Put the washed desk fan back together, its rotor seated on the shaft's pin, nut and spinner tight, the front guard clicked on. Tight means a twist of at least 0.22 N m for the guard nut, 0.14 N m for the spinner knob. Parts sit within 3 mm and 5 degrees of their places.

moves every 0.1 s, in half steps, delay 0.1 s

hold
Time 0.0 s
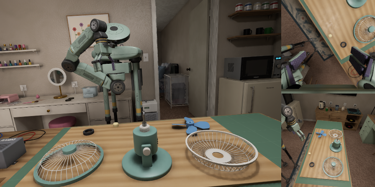C512 R452511468509599491449497414120e382496516

Re498508489
Re497518475
hold
hold
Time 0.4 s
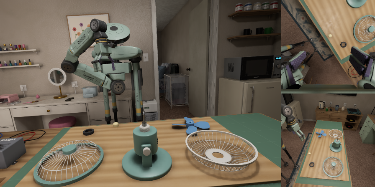C512 R452511468509599491449497414120e381498514

hold
hold
B501503500
B503508500
B506515500
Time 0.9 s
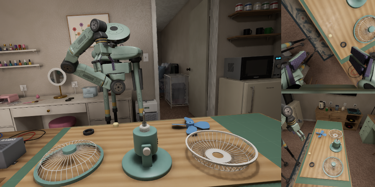C512 R452511468509599491449497414120e382498513

B509521500
B512527500
B513532500
B515535500
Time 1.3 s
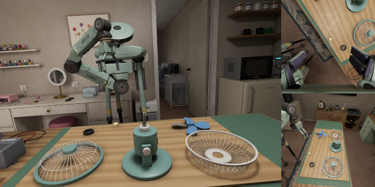C512 R461511463510599491449497414120e390498509

B516539500
B517541500
B517541500
B518542500
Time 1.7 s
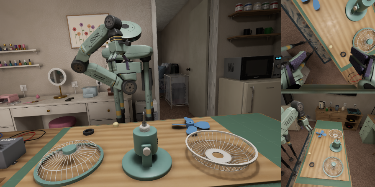C512 R477511455509599491449497414120e405498501

B517541500
B515537500
B514533500
B512529500
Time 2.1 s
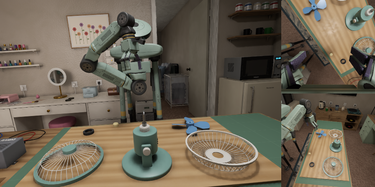C512 R494511447509599491449497414120e422498492

B510525500
B508520500
B506514500
B503506500
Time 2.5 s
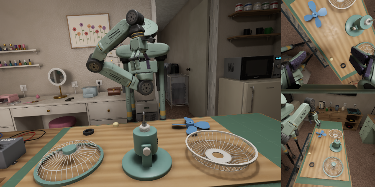C512 R504511442509599491449497414120e433498487

hold
hold
hold
hold
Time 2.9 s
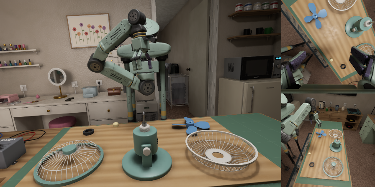C512 R505511441509599491449497414120e434498486

R508514487496510499460
R517528475494520497460
R524538468491528494460
R525538466489534494460
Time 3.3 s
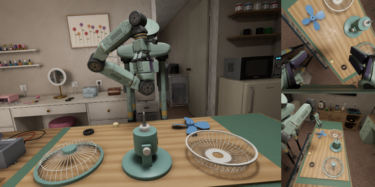C512 R507514438509599488443495418116e434498486

R524538468487536492460e499500506
R524538468485536491460e494516487
R525538466486536489460e492524476
R525538466486536487460e495528471
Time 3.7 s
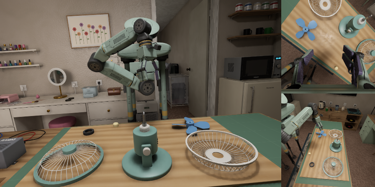C512 R513522431510597477424493436082e434498486

R524536468486534487460e495530471
R524536468486534487467e498530467
R525536466486534485500e498530467
R525538466486532485500e498534465
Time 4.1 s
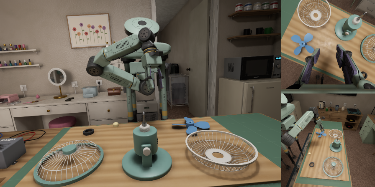C512 R518530424511593465409495459045e434504480

R524538468487532483500e501526474
R524536468487532483500e500510488
R522534470485532481500
R522536468485532481500
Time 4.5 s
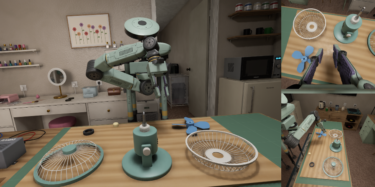C512 R523538416512588453402504482030e434509474

R522536468488530479500e506526469
R524536468488530479500e506538458
R524538468488530477500e508528467
R524536468486530477500
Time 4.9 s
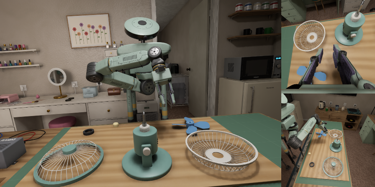C512 R528546409512581442402518504030e435513469

R524536468486528475500
R525538466488528475500
R523542466489526473500
R521544463488524475500
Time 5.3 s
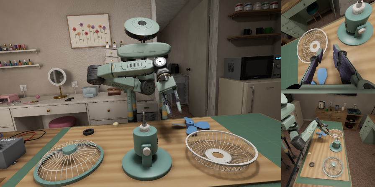C512 R534554402512573433409536522030e438516463

R519550463492520480500
R519550465494514487500
R511540474497506493500
R503528482498502498500
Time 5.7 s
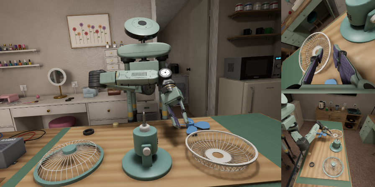C512 R538564395512567426419550532030e442523455

R500514490
R501506494
R500504498
hold
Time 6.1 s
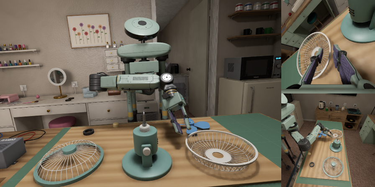C512 R539568392512566426420551532030e442526453

hold
hold
hold
R501518486
R503536472500502498500
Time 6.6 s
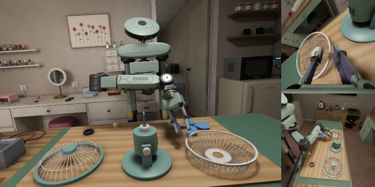C512 R539569391512566426420551532030e442526453

R504542468
R503538472
R502528478498500500500
R501518486
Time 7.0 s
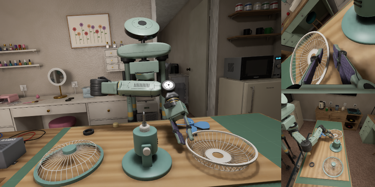C512 R540576386512566426421552533030e444531450

R501510494e500502498
R500504498e500496500
R500500498
hold
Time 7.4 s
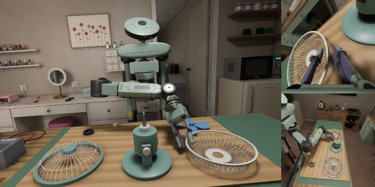C512 R540579384512565425421552533030e444532450

R500500500
hold
R500500500500500500470
hold
hold
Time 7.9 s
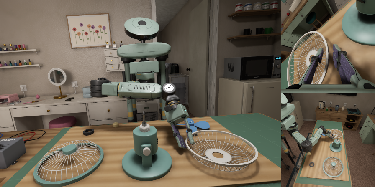C512 R540579384512565425421552533027e444532450

hold
hold
hold
hold
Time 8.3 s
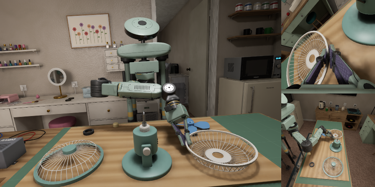C512 R540579384512565425421552532007e444532450

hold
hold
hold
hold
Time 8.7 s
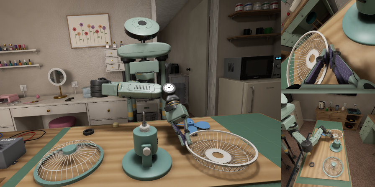C512 R540579384512565425421552532006e444532450

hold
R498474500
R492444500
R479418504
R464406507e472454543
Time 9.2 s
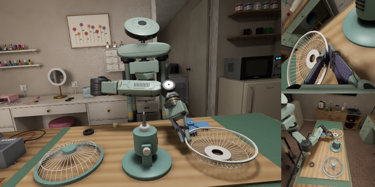C512 R539576384512566426421551533006e444529451

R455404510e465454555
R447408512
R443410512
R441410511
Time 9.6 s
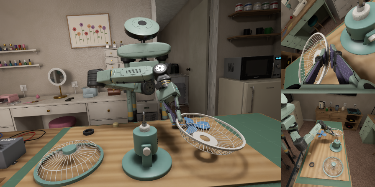C512 R530554386512566426421551533010e437520461

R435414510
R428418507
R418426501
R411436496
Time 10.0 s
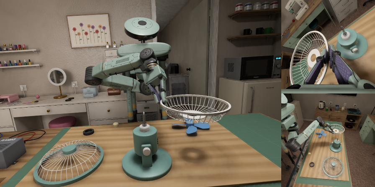C512 R516535388512566426421551532006e430517474

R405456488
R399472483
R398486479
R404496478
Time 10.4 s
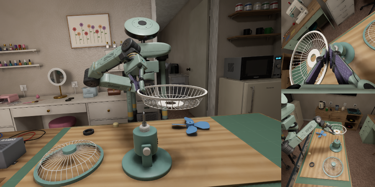C512 R496525386512566426421551532006e424521485

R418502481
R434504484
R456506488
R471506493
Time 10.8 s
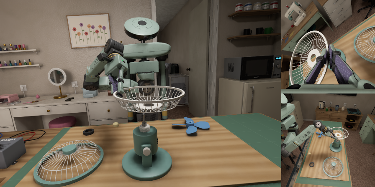C512 R478525382512566426421552532006e421528490

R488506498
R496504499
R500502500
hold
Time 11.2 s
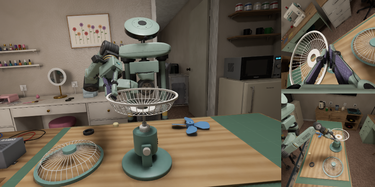C512 R474526381512566426421551533006e420529491

hold
R505524507497500493500
R506548511498500491500
R502560509
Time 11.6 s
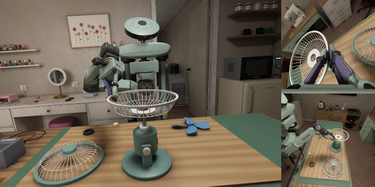C512 R474528381513565425421553532006e420531492

R501554504498498498500
R502542502
R500528500
R500514500
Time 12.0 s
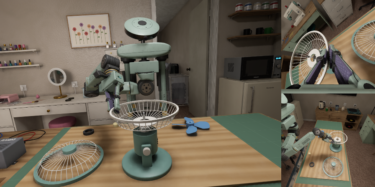C512 R475540383515564424422555531006e418540495

R500508500
hold
hold
hold
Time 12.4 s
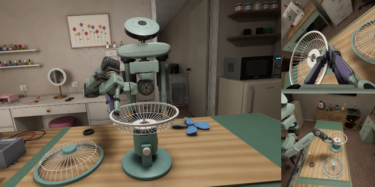C512 R475542383515564425422555531006e418541496

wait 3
R498502500500500500500
R498506500
R500510500
R500510500
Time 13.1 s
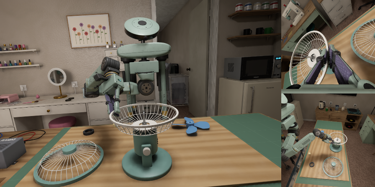C512 R474543382514564425422554531006e418541496

R500510500
R500510500
R500510500
R500510500
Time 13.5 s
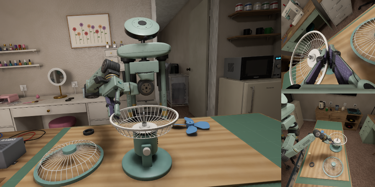C512 R474545382514564425422554531006e418543496

R502510502
R502506502
hold
hold
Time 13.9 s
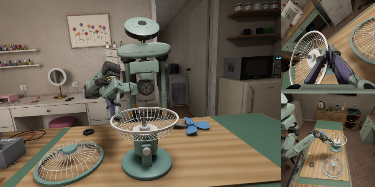C512 R475547383514564425422554531006e418544496

R500500500502500500524
hold
hold
hold
hold
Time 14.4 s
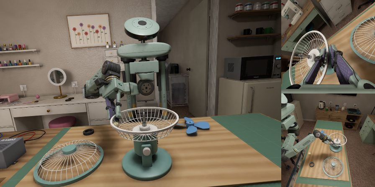C512 R475547383514565425422554532018e418544496

hold
hold
hold
R495482517500500500540
R489464537500500500540
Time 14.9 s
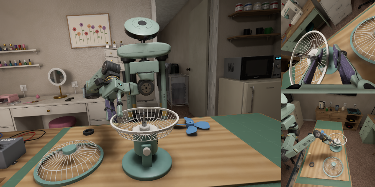C512 R475547383514565425422554532030e418544496

R475464558506500501540
R458478573516502501540
R443506575526502503534
R438532570532500504500
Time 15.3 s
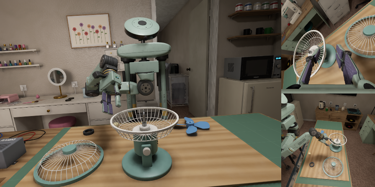C512 R469541394513568428422552535052e417540505

R435546565536500505500
R435550563535502507500
R435550563537502507500
R438548562537502507500
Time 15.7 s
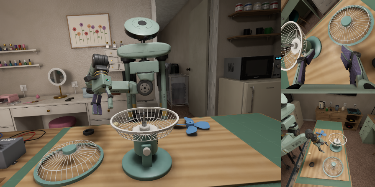C512 R456549408510584446421539547078e417539515

R438548562538502505500
R436548561537502507500
R435548563537502507500
R438546562535502507500e506470523
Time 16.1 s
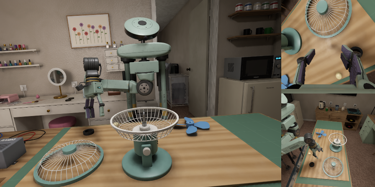C512 R442559422506595470420522556078e417536520

R440546558533502506500e508460524
R443548556529502506500e510456524
R457548543520500504500e510462522
R470544529511500504500
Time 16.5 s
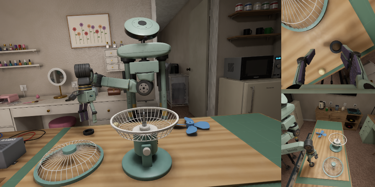C512 R431568433502600492420507560078e418529525

R485534514
R495524505502500500500
R498512500
R498506500
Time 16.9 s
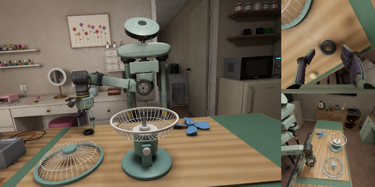C512 R425577438501600499420501560078e419528528

hold
hold
hold
R502518500502502500500
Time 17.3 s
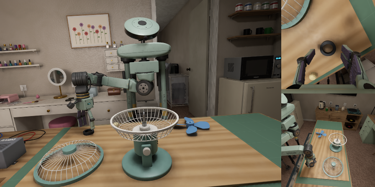C512 R425578438500600499420501560078e419528528

R502534500
R500532500
R500520500
R500512500500500502500
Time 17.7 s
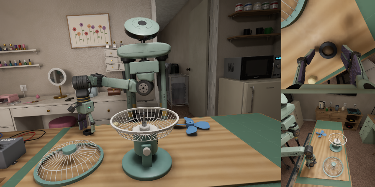C512 R425583438500600500421500561078e419531528

R500506500
R500502500
hold
hold
R500500500500500500470
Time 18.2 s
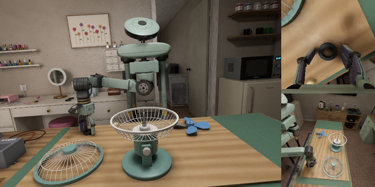C512 R425585438500600500421499561078e418531528

hold
hold
hold
hold
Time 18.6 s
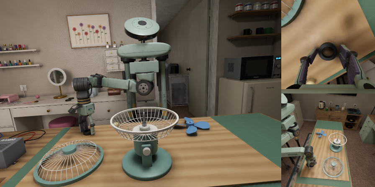C512 R425585438500600500421499561064e418531528

hold
hold
hold
hold
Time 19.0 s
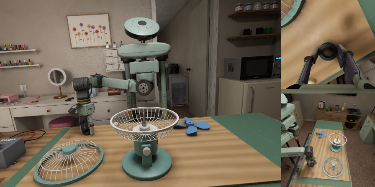C512 R425585438500600500421499561054e418531528

hold
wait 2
R505472495497496504500
R510446488493492507500
R520436481485486514500
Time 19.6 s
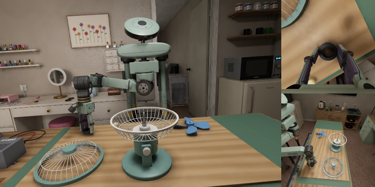C512 R426581437498600499420499559054e419530528

R527442475480482521500
R530450469477480524500
R531456467478480522500
R530458469478480522500
